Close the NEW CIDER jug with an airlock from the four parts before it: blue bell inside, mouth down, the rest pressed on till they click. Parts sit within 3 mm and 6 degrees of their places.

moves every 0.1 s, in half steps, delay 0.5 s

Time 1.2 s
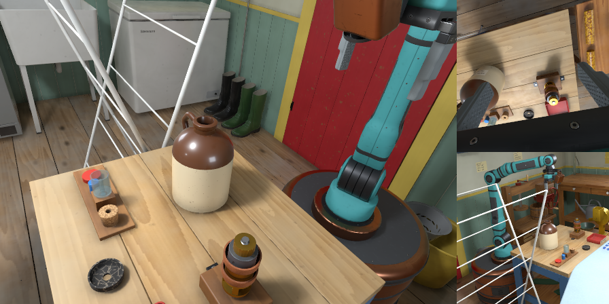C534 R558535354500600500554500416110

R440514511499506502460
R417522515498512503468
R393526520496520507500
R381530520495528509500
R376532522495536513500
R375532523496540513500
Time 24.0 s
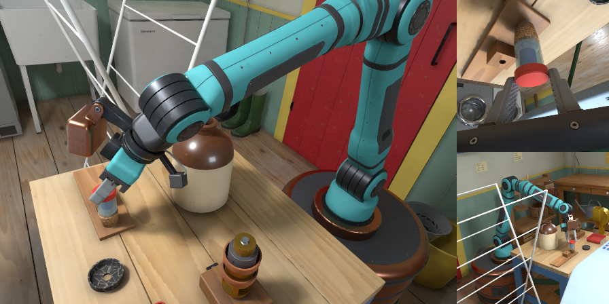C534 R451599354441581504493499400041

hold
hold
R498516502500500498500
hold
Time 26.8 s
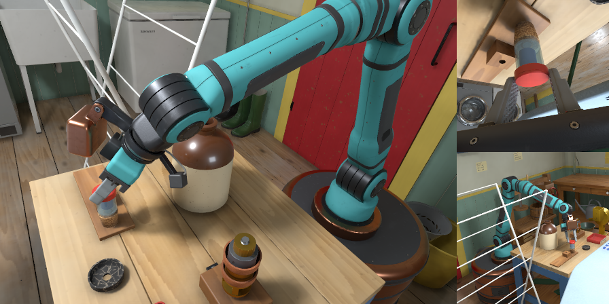C534 R451599354441580504493499400041

hold
hold
hold
hold
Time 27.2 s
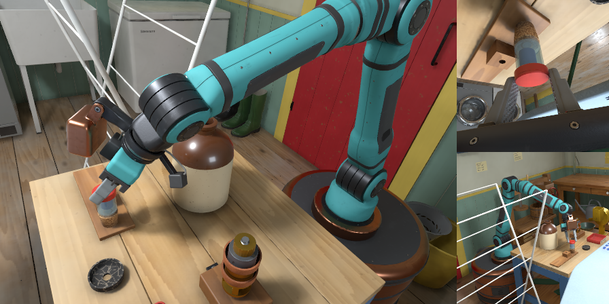C534 R451599354441580504493499400041

hold
hold
hold
hold
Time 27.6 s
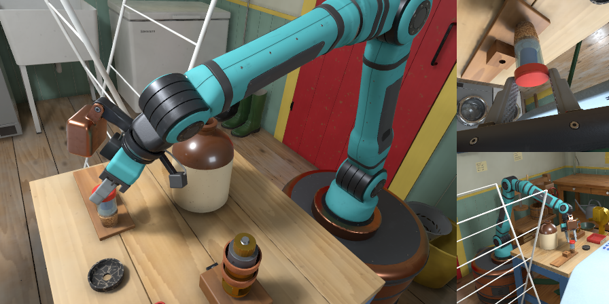C534 R451599354441580504493499400041

hold
hold
hold
hold
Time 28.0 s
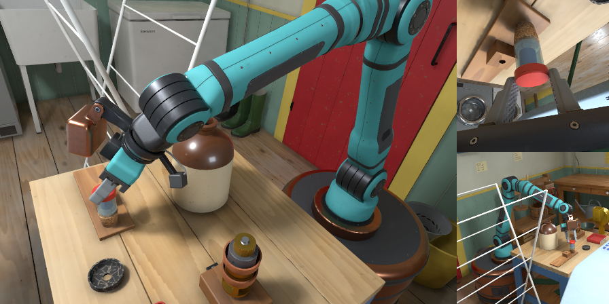C534 R451599354441580504493499400041

hold
hold
hold
hold
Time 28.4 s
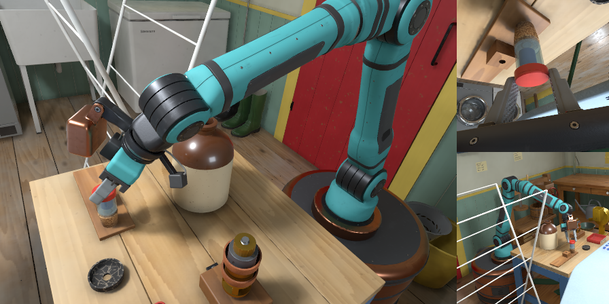C534 R451599354441580504493499400041

hold
hold
hold
hold
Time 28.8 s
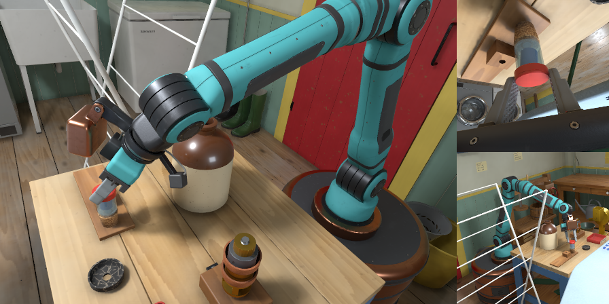C534 R451599354441580504493499400041

hold
hold
hold
hold
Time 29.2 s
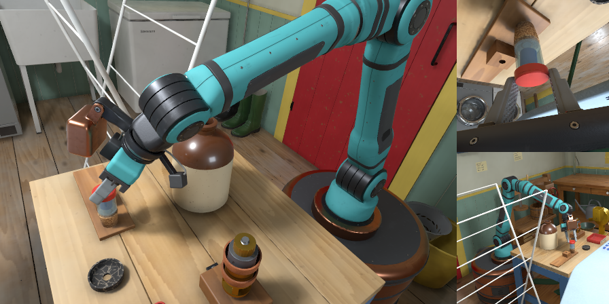C534 R451599354441580504493499400041

hold
hold
hold
hold
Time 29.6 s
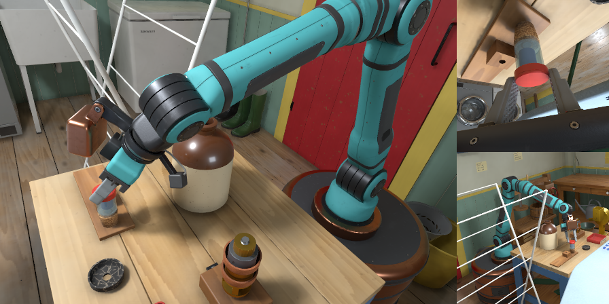C534 R451599354441580504493499400041

hold
hold
hold
hold
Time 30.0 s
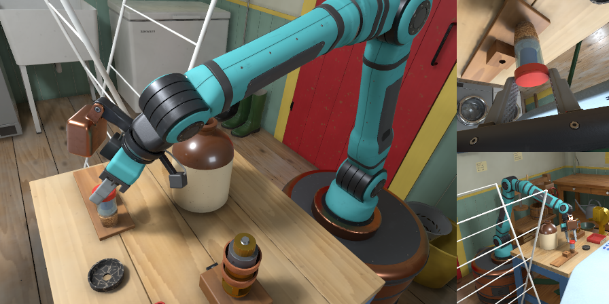C534 R451599354441580504493499400041

hold
hold
hold
hold
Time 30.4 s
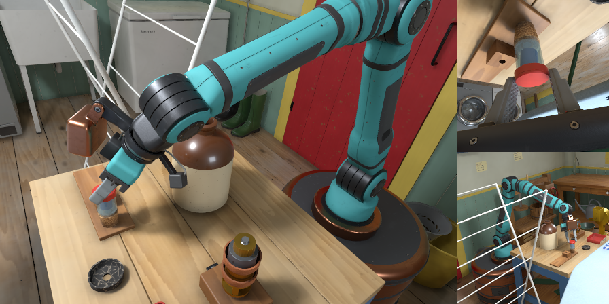C534 R451599354441580504493499400041

hold
hold
hold
hold
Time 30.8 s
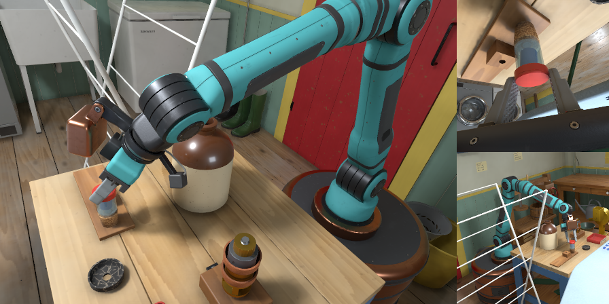C534 R451599354441580504493499400041

hold
hold
hold
hold
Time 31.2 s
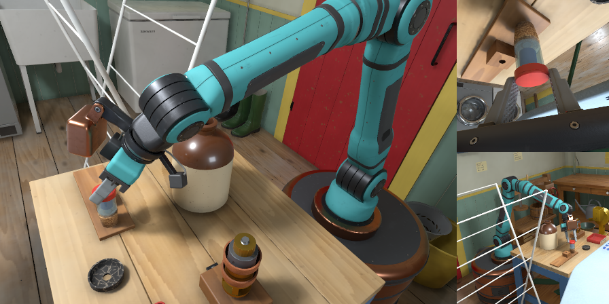C534 R451599354441580504493499400041

hold
hold
hold
hold
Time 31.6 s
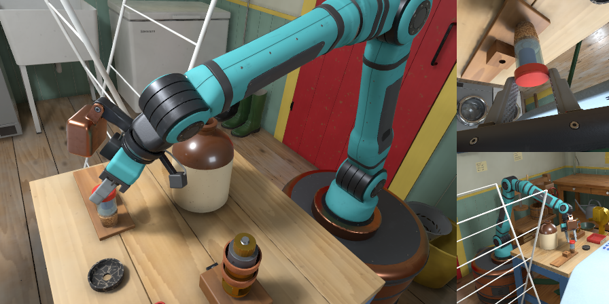C534 R451599354441580504493499400041

hold
hold
hold
hold
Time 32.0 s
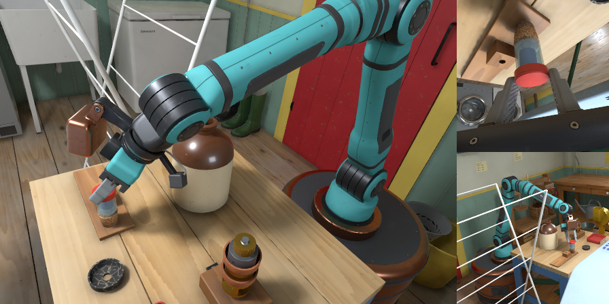C534 R451599354441580504493499400041

hold
hold
hold
hold
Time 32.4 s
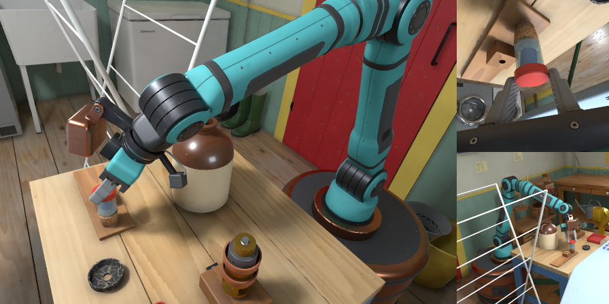C534 R451599354441580504493499400041

hold
hold
hold
hold
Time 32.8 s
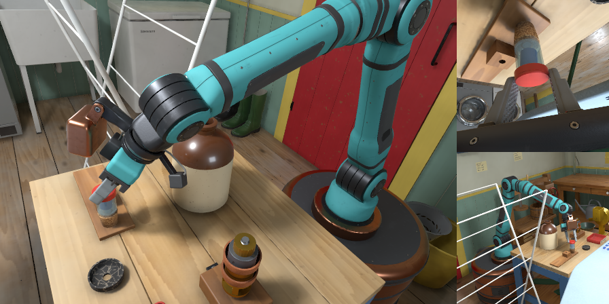C534 R451599354441580504493499400041

hold
hold
hold
hold
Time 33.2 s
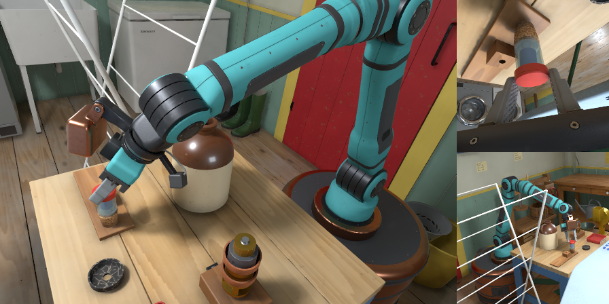C534 R451599354441580504493499400041

hold
hold
hold
hold
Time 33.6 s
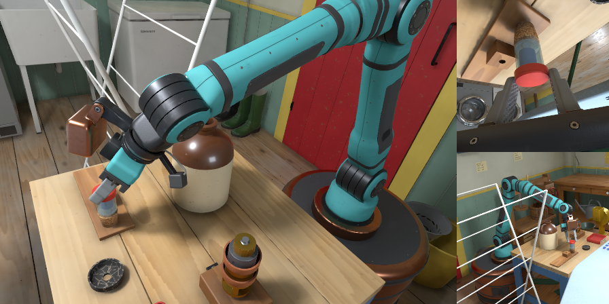C534 R451599354441580504493499400041

hold
hold
hold
hold
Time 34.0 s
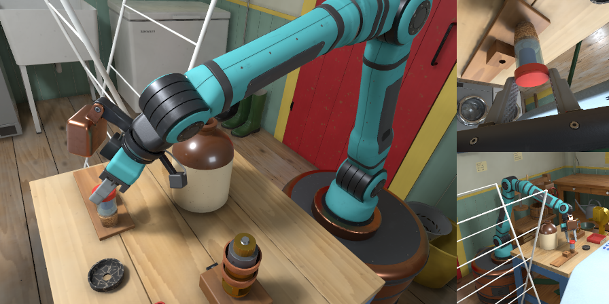C534 R451599354441580504493499400041

hold
hold
hold
hold
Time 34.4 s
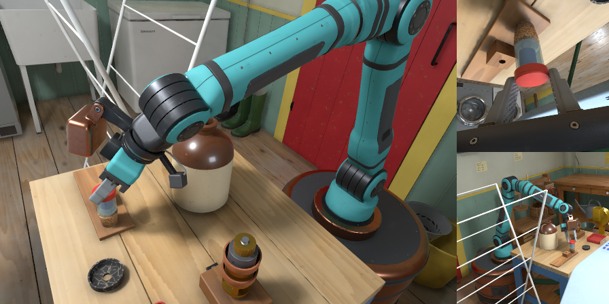C534 R451599354441580504493499400041

hold
hold
hold
hold
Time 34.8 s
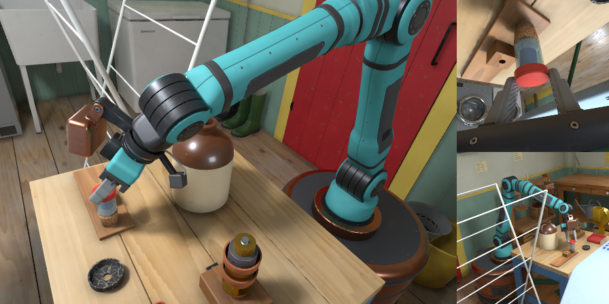C534 R451599354441580504493499400041

hold
hold
hold
hold
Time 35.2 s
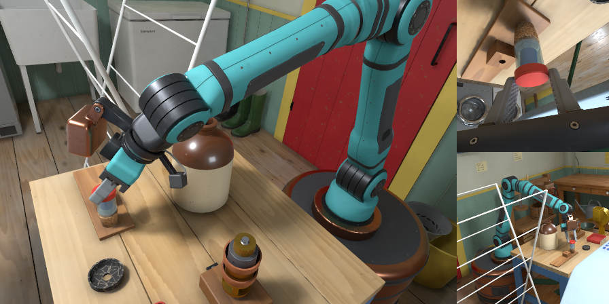C534 R451599354441580504493499400041

hold
hold
hold
hold
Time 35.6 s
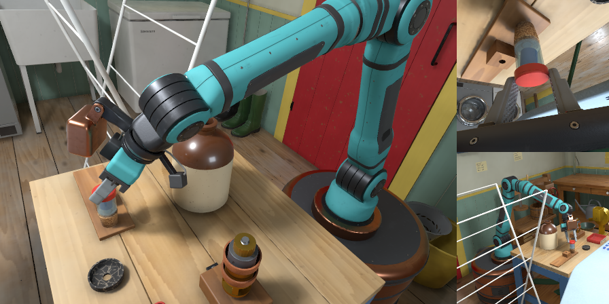C534 R451599354441580504493499400041

hold
hold
hold
hold
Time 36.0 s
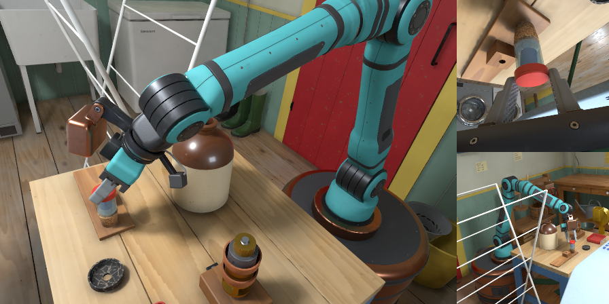C534 R451599354441580504493499400041

hold
hold
hold
hold
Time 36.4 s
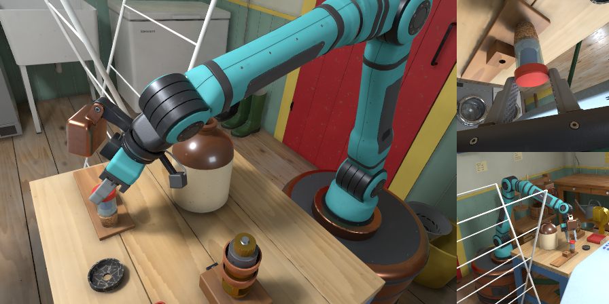C534 R451599354441580504493499400041

hold
hold
hold
hold
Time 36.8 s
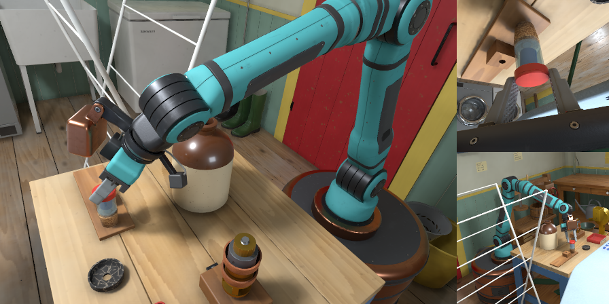C534 R451599354441580504493499400041

hold
hold
hold
hold
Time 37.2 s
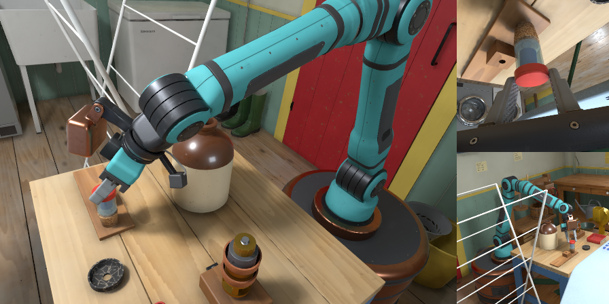C534 R451599354441580504493499400041

hold
hold
hold
hold
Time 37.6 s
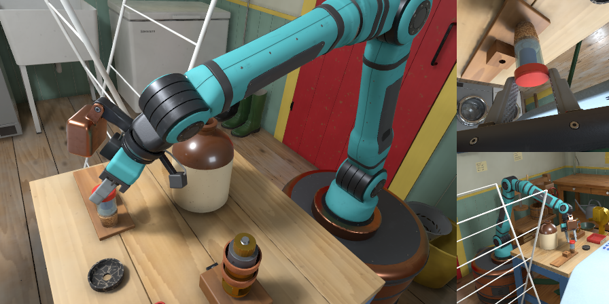C534 R451599354441580504493499400041

hold
hold
hold
hold
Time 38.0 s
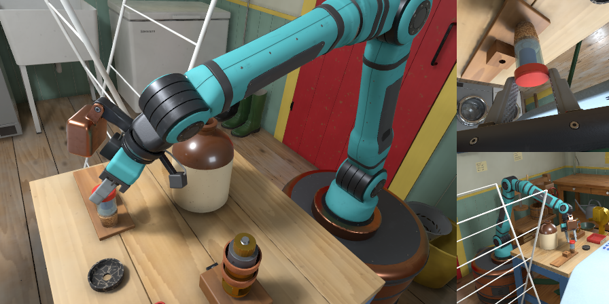C534 R451599354441580504493499400041

hold
hold
hold
R502508502
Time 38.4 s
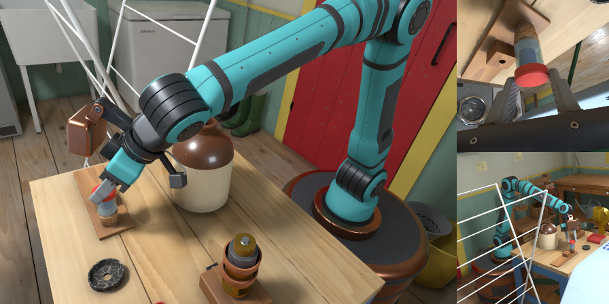C534 R451599354441580504493499400041

R502496500
R504474500
R506446502502500498500
R511418507512500499500
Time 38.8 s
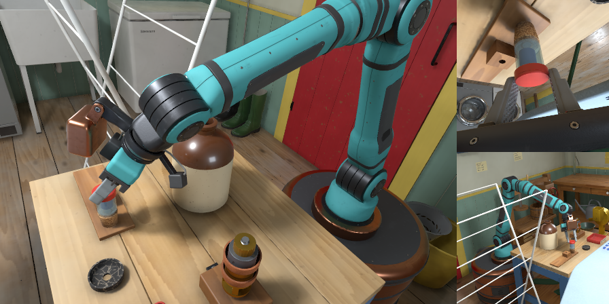C534 R451599354441580504493499400041

R515408513526500496500
R517410515536500495500
R521412517542500495500
R530412522542500495500
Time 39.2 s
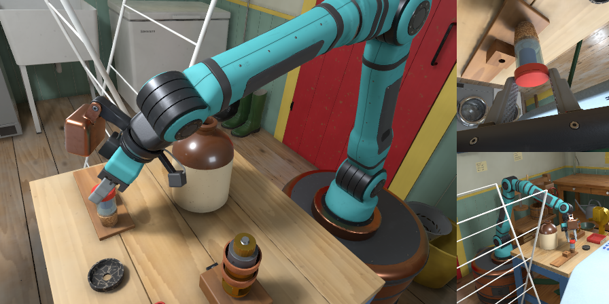C534 R451597353442581504493500400041

R538408525540500495500
R552404529528500496500
R562400532
R574402537
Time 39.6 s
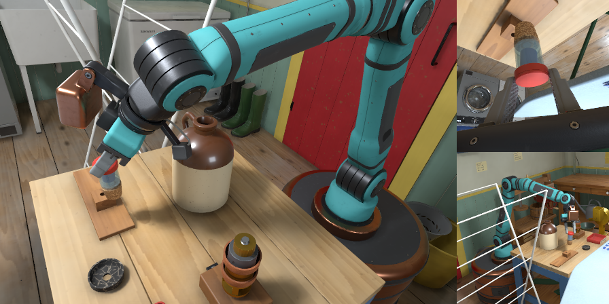C534 R454582355443581516493515401041

R579414539
R574430535
R562446528
R543462521
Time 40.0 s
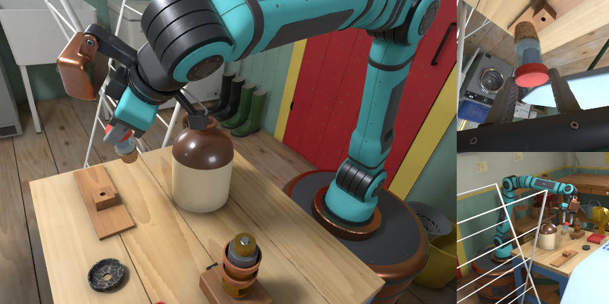C534 R461566360445577533494536407041

R527476514
R514486507
R506492504
hold
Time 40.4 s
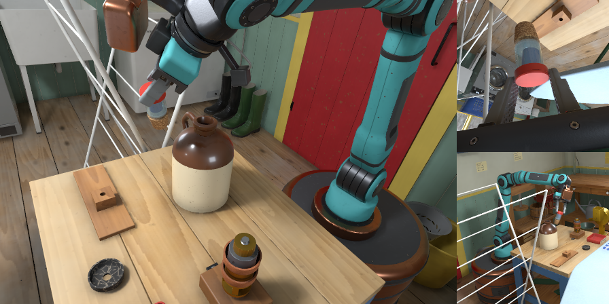C534 R474551366445577534494537407041

hold
R502498502
hold
hold
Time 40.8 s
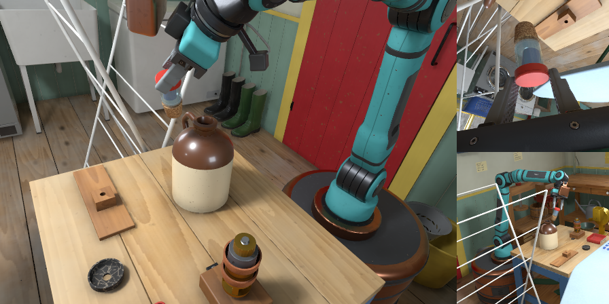C534 R479547368446577534494537407041

hold
hold
hold
hold
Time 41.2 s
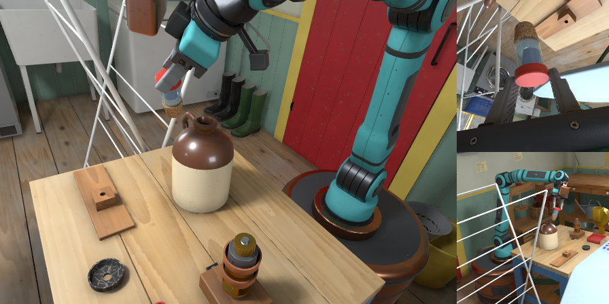C534 R479547368446577534494537407041

R508498505498500500500
R516498507496500502500
R525498510490500503500
R531500512484500503500
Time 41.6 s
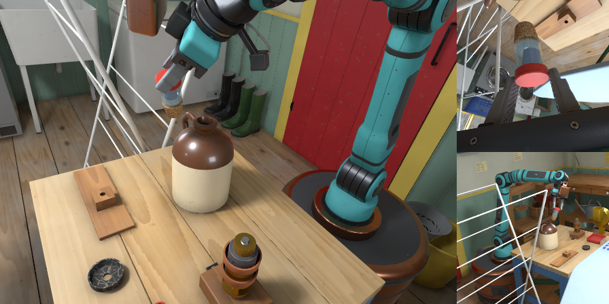C534 R479547368446577534494537407041

R535500514478500503500
R537502514476500504500
R537500513476500504500
R535500514476500504500
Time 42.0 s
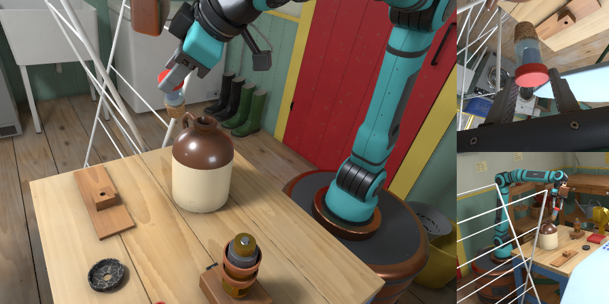C534 R481547369445577533494536407041

R535500514476500504500
R535498514476500504500
R535500513476500504500
R533500514478500502500
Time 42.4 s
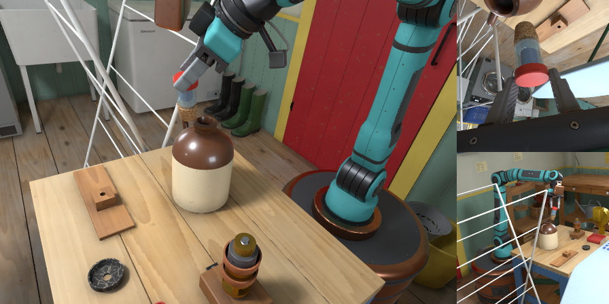C534 R487547371443579523493523403041

R529500512484500501500
R525500510492500501500
hold
R508498503
